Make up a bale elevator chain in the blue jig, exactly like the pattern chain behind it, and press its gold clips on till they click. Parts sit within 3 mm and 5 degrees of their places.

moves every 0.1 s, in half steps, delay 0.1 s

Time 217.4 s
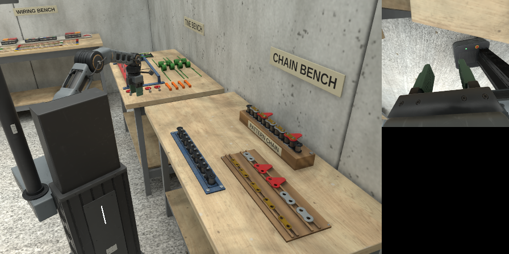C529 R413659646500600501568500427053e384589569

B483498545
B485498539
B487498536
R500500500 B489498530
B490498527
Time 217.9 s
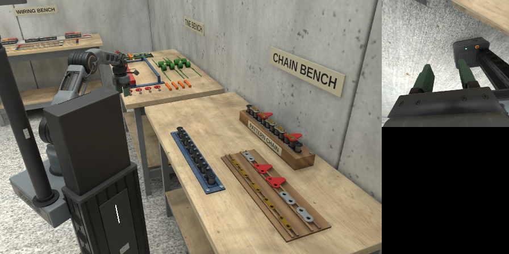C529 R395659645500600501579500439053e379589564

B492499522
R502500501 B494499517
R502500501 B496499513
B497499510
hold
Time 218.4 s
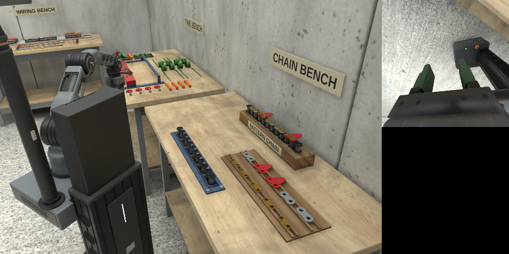C529 R388659643500600501583500444053e377589562

hold
hold
hold
hold
hold
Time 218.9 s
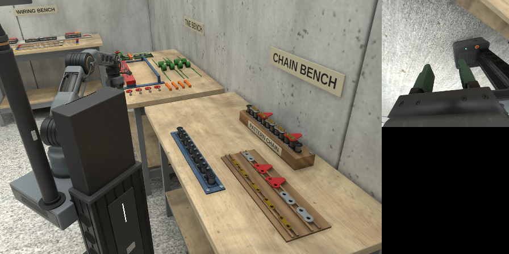C529 R388659643500600501583500445053e377589561

hold
hold
hold
B499500499
B495500495
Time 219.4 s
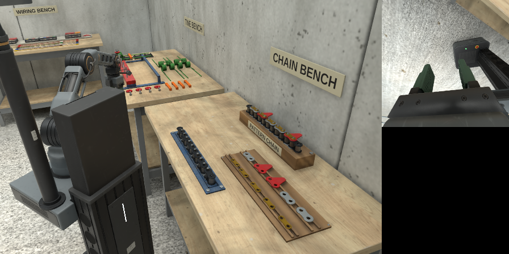C529 R387659643500600501583500445053e377589561

B486500488
B476501476
R504498498 B466502461
R505500499 B457503449
B449504445
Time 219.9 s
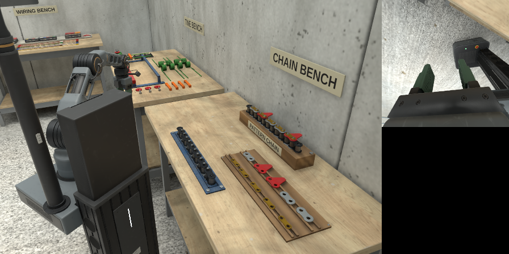C529 R405659636500600500580500440053e387589556

R504498497 B443505441
B438505438
B433506437
R503498497 B432506437
B431506438
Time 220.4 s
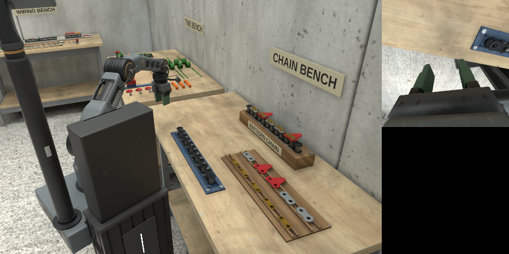C529 R461659608500600500566500425053e425589535

B432506441
B433506444
B437505449
B444505456
B449504461
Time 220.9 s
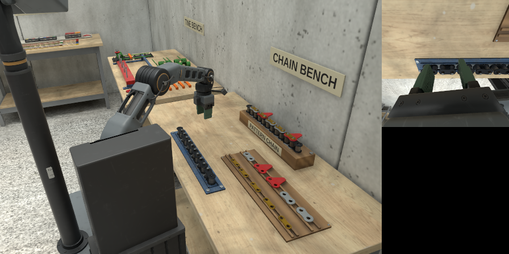C529 R512659565500600501548500412053e461589501

R500500500 B458503468
R498500502 B467503477
B477502484
R498500502 B486502493
R496500502
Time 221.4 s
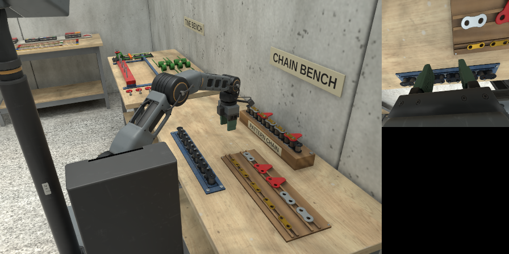C529 R534659539500600501538501408053e479589478

hold
hold
hold
hold
hold
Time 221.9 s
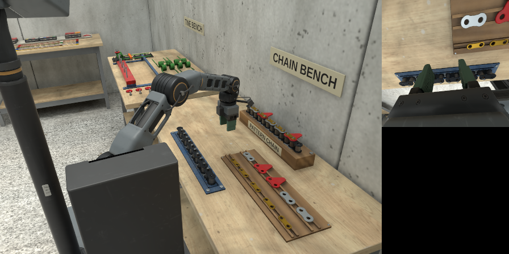C529 R533659539500600501538500408053e479589477

hold
hold
hold
hold
R511502479500508500500 B500500500
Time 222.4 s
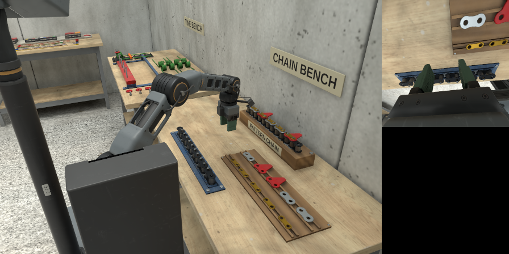C529 R534659539500600500538500408053e479589477

R523506456500516500500
R536508434500526500500
R541508423500532500500
R543510419500536500500
R541510421500536500500
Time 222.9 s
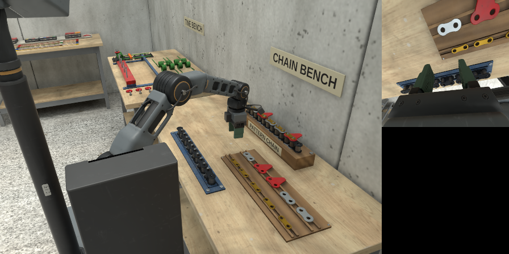C529 R542661524500600501518501402053e481586471

R541510423500536500500
R539508425500536500500
R538508429498536500500
R538510429498536498500
R538510431500536498500
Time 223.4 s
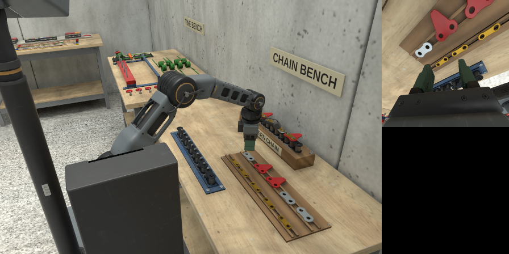C529 R553663504500600500484501401053e485583462

R536508432500536500500
R538506431500536500500
R536508434500536500500
R536510432500536500500
R536510434498534500500
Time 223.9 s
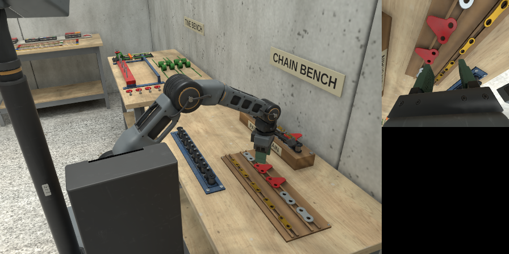C529 R562666486501600501452501412053e490584454

R538508431498536500500
R538508431500536498500
R539508427500536498500
R537510427500536500500
R539510425500536500500
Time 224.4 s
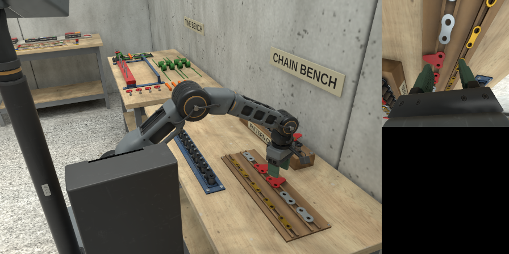C529 R573668466501600500426501433053e496587447

R541512423500536500500
R545514419500536500500
R543520419500534500500
R538534429498526500500
R529546448498518498500
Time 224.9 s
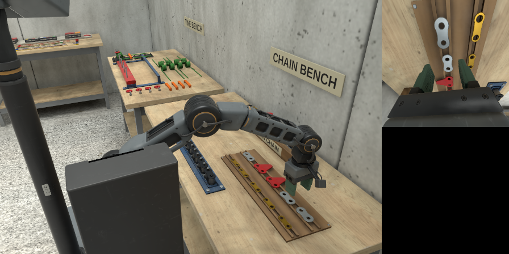C529 R584672445501600501408501461053e503594438

R516546473500510498500
R505536488
R500520498
hold
hold
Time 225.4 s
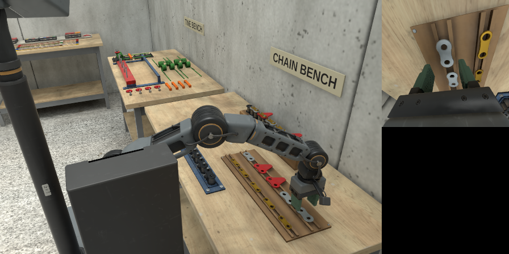C529 R587681440501600500406501467053e508601435

hold
hold
R503518484500500500491
R504534470
R502532476
R501520492
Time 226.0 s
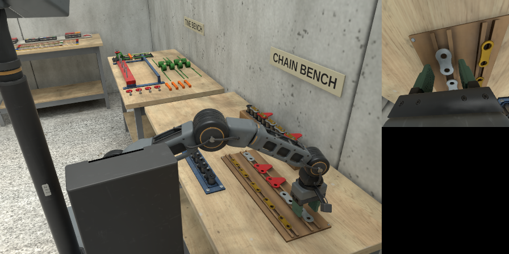C529 R588686436501600500406501467053e509603433

R500512500
R500508500
R500504500
hold
hold
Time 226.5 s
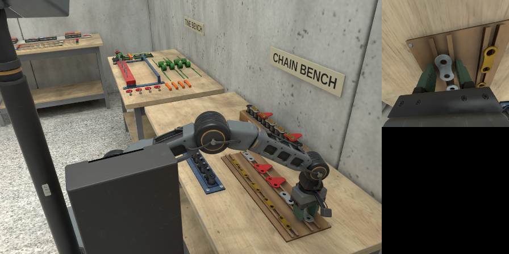C529 R588689435501600500406501467044e510605433

R500498500500500502477
hold
hold
hold
hold
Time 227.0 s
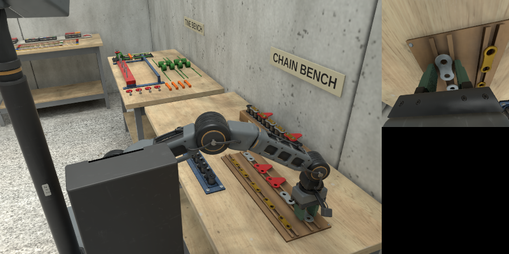C529 R588688435501600500406501467035e510606433

hold
R500496500
R500478500
R498454504
R485434519
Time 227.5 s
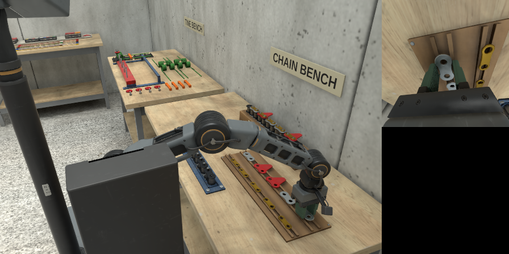C529 R588685436500600500406501467032e509605433

R468428538
R452448559
R441476574
R435496582
R433500584500500500500
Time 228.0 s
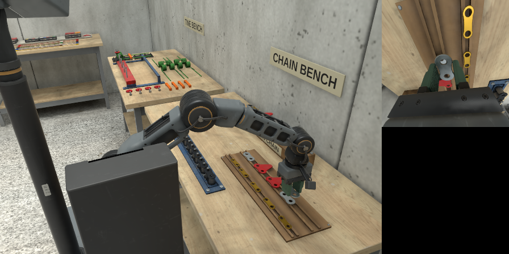C529 R577673450501600500406501467032e501590438

R431500585
R433498582
R433498584
R433500584
R431500585
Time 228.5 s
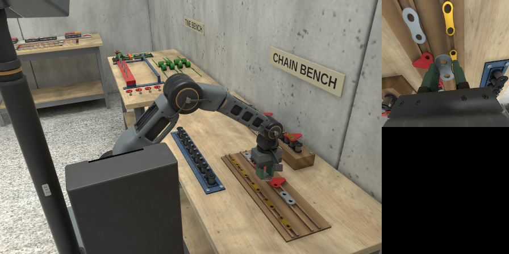C529 R558673472501600500406501467032e490581447

R433500582
R433498584
R435500584
R435500582
R433500582
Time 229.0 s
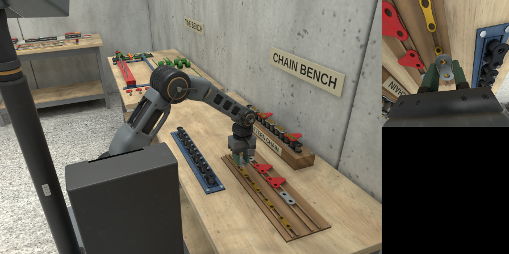C529 R540673495501600500406501467032e481577456

R431498585
R433500584
R433500584
R435500582
R435498582
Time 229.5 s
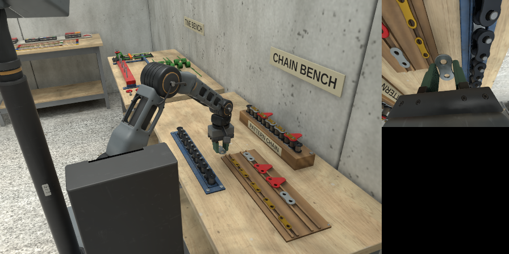C529 R522673518501600500406501467032e473577466

R433500584
R433500584
R433500584
R433500582
R433500584
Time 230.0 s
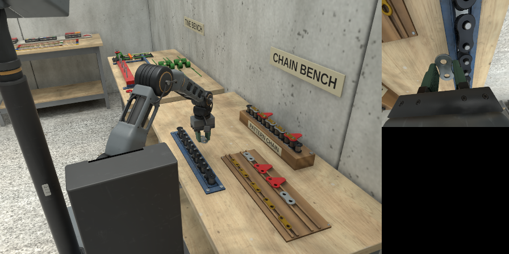C529 R504673541500600501406501467032e467580476

R435500584
R435500582
R439502576
R446504568
R461510551
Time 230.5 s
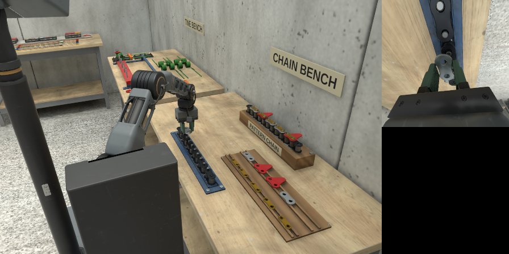C529 R486673562500600500406500467032e460589488

R474514534
R487510515
hold
R500498500
hold
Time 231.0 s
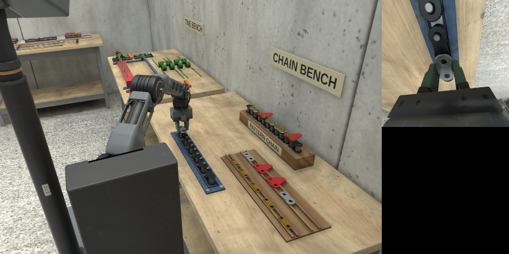C529 R481676568500600501406500467032e458594493

hold
R504500498
R506500498
R504504498
R502510500
R500514500
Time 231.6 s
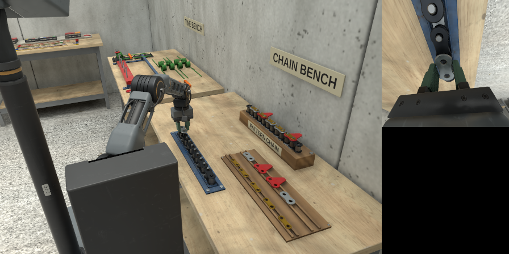C529 R482676568500600501406500467032e458594493

R500516500
R500518500
R500518500
R500510500
hold
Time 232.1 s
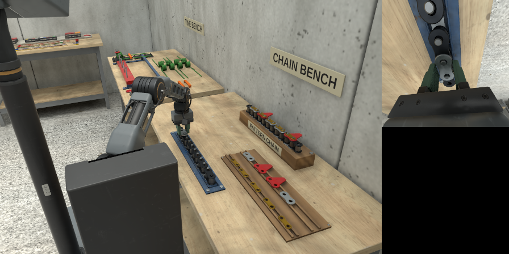C529 R482680568500600501406500467032e458596494

R500502500
hold
R500504500500500500510
R500504500500500500507
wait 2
R500500500
hold
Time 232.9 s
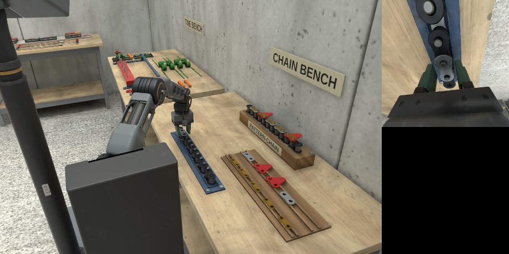C529 R482681568500600501406500467039e458597494

R500496500500500500514
R500482500
R504464498
R523458482
R546462467
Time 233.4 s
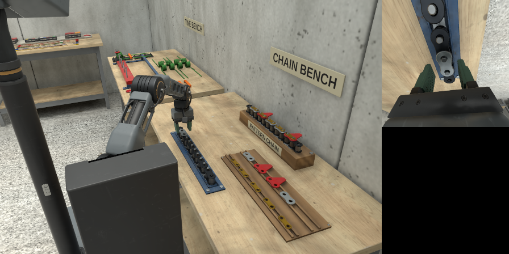C529 R483676568500600501406500467053e458595493

R567476452
R578490443500500500504
R584498438
R588500436500500500511
R586500438
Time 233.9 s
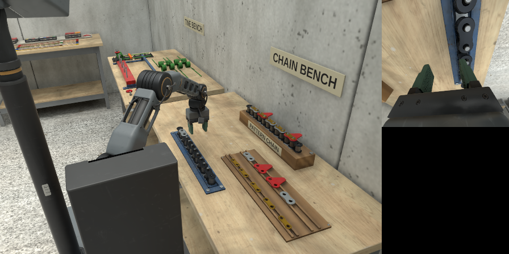C529 R503672553500600501406500467061e465588485

R586500438500500498514
R586500436
R586500436498500500514
R586500436
R584500440500500500504
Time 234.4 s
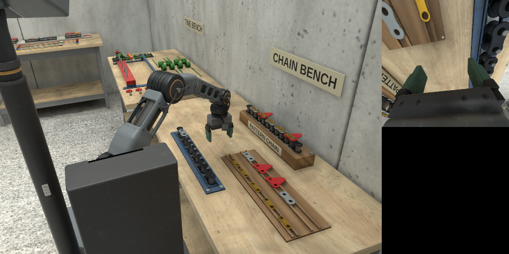C529 R526672536500600501406500466091e476587477

R586500438
R586500436
R586500438
R584500438
R586504438
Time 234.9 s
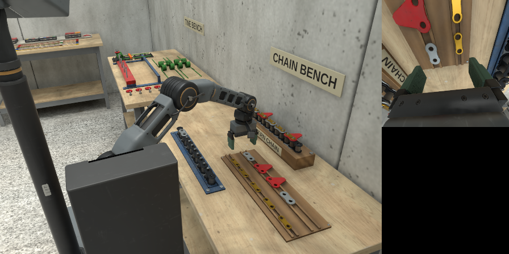C529 R549672520500600501406500466092e486591471

R582510441
R569526451
R552540463
R529542480
R512536493
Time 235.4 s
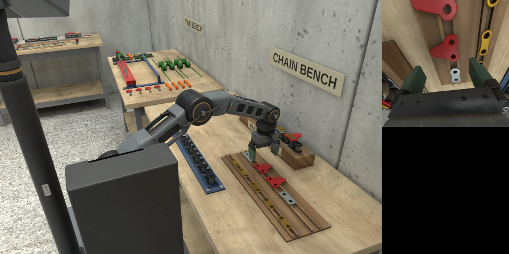C529 R568678506500600501406500467092e498600466

R502520498
hold
hold
hold
R499516490500502498492
